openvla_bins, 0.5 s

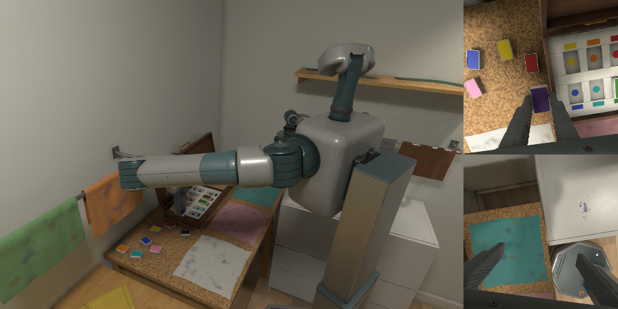R 305 36 1528, -5 89 44, 75 32 -57, 128. L -239 263 1253, -3 90 44, 42 -38 82, 29. Base. Camera 910, 4 -90 -44

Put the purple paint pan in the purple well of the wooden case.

128 128 128 128 128 128 255 147 93 202 128 126 127 53 128 128 128
